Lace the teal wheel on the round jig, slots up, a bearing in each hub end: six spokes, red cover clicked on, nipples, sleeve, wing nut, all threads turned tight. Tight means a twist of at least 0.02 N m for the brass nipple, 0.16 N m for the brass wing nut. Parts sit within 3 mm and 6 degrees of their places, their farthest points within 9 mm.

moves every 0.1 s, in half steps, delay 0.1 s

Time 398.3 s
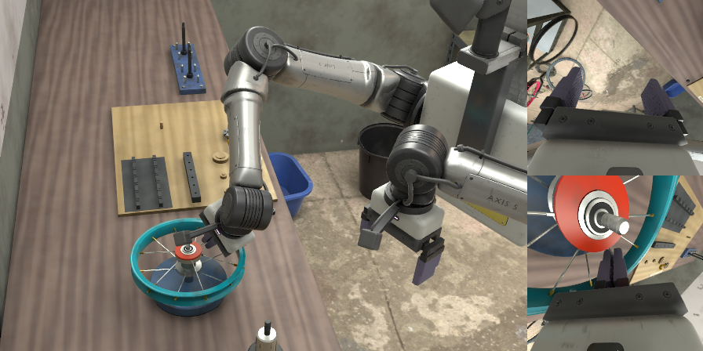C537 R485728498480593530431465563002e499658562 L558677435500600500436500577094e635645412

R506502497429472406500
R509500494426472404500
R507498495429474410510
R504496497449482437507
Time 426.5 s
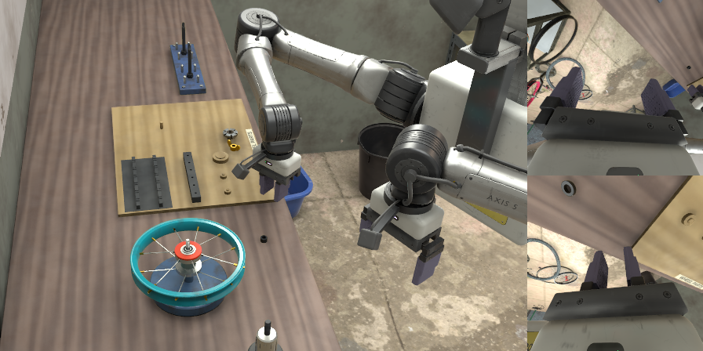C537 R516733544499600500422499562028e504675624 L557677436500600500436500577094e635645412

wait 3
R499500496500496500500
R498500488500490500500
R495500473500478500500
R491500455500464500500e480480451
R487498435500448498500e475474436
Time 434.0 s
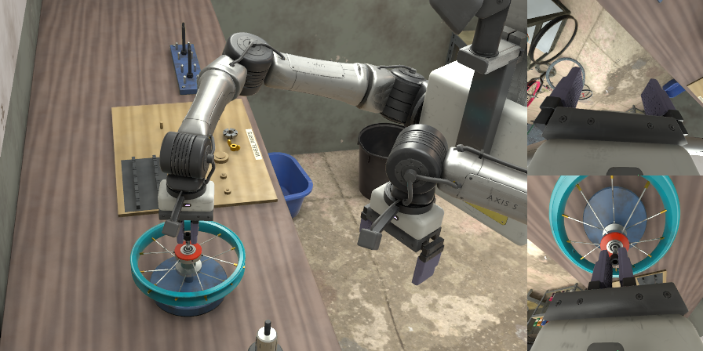C537 R475713484500600500400500497014e497664562 L557677436500600500436500577094e635645412

R500508500
hold
R500504500
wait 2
R500504500499500494500
R502502500500500490500
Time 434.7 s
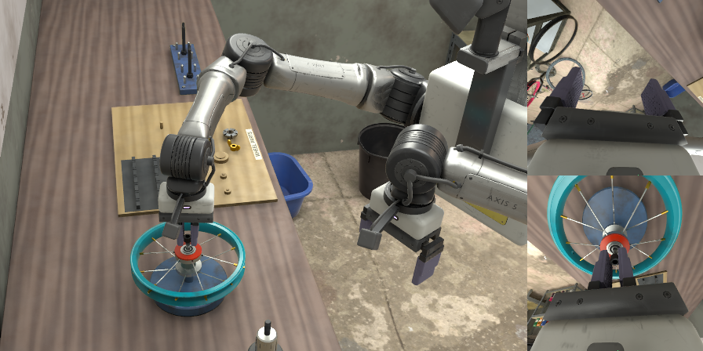C537 R475714484500600499400500497014e497664562 L557677436500600500436500577094e635645412

R502502500500500492500
R504500499
R504500499500500510500
R502500500500500520500
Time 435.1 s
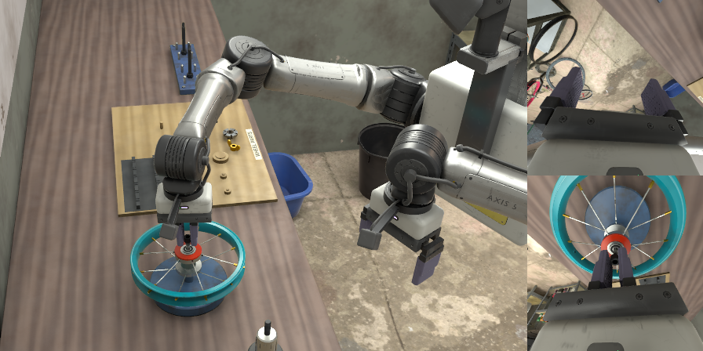C537 R475714484504600500400504497014e497664562 L557677436500600500436500577094e635645412

R498500498499500516500
R496500499499500504500
R498500498499500494500
R500500500500500490500
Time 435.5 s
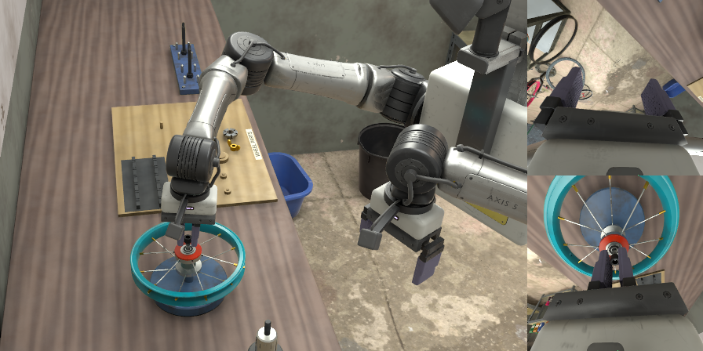C537 R475714484497600499400496497014e497664563 L558677436500600500436500577094e635645412

hold
hold
hold
R500504500499500496500
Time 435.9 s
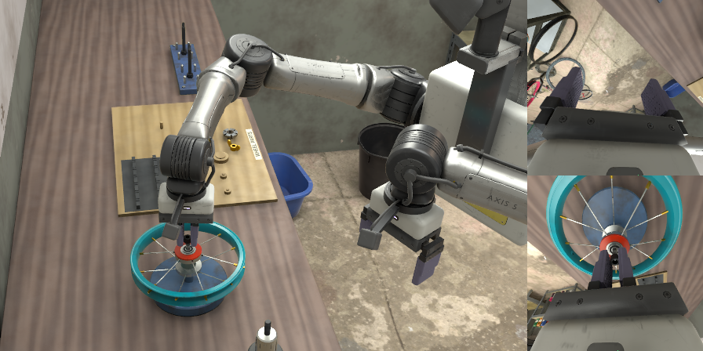C537 R475714484500600499400500497014e497664562 L557677436500600500436500577094e635645412

R498510498500500490500
R496514501500500488500
R496514499500500492500
R496516499501500496500
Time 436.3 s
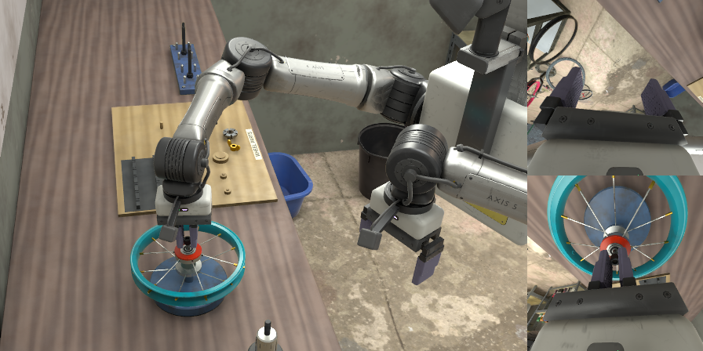C537 R475716484506600499400506497014e497666561 L558677436500600500436500577094e635645412

R496516499500500500500
R498514498500502508500
R500510500499502516500
R500508500499500515500
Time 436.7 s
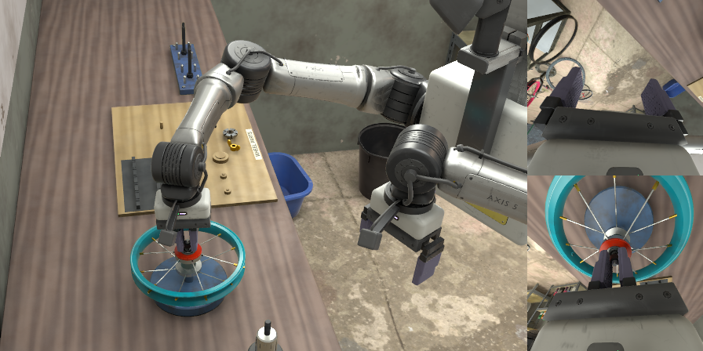C537 R475718484504600500400504498014e497666562 L557677436500600500436500577094e635645412

hold
hold
R500504500496500499500
R500502498490500500500
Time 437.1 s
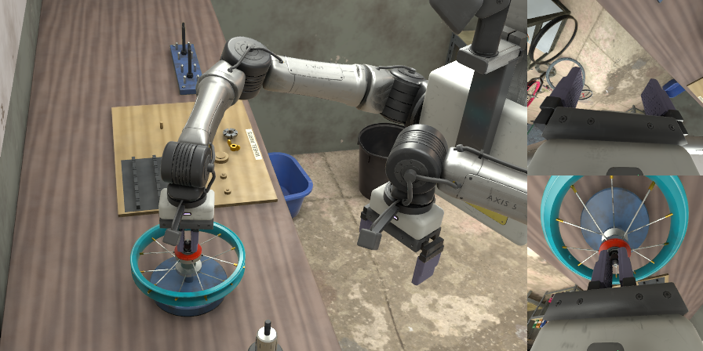C537 R475718484500600499400499497014e497666563 L557677436500600500436500577094e635645412

hold
R499502496498500500500
R499502496510500500500
R500502498518500500500
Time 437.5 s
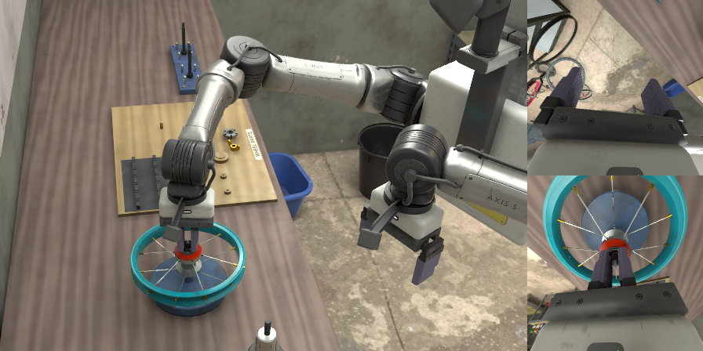C537 R475718484500600498400500497014e497666563 L557677436500600500436500577094e635645412

R500502502515500501500
R501502504
R500504502496500501500
R500504498492500500500
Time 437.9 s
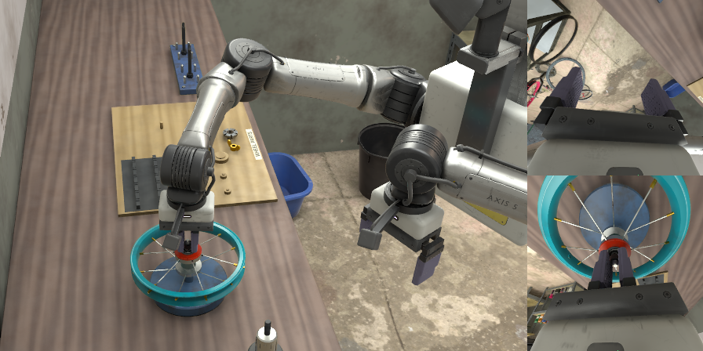C537 R475718484499600504400499497014e497666561 L557677435500600500436500577094e635645412

R500504498492500500500
hold
hold
hold
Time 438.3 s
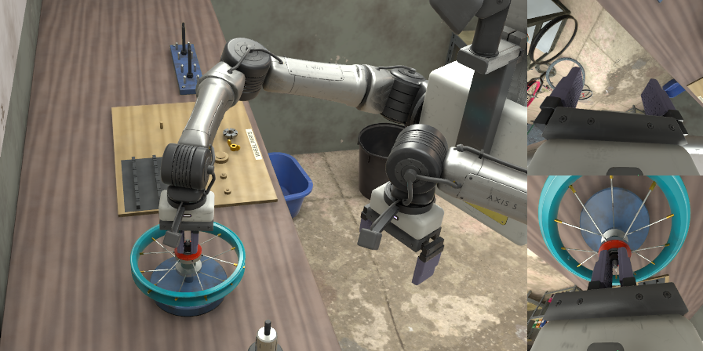C537 R475719484499600499400499497014e497666562 L557677436500600500436500577094e635645412

R500502500
hold
R500504500
hold
hold
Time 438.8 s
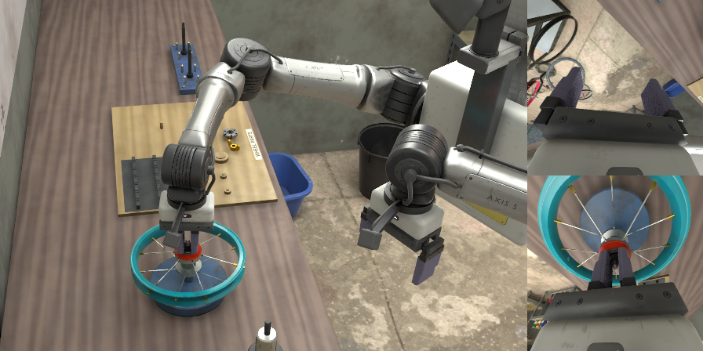C537 R475719484499600499400499497014e497667562 L557677436500600500436500577094e635645412

hold
R500500500500500500510
R500500500500500500508
hold
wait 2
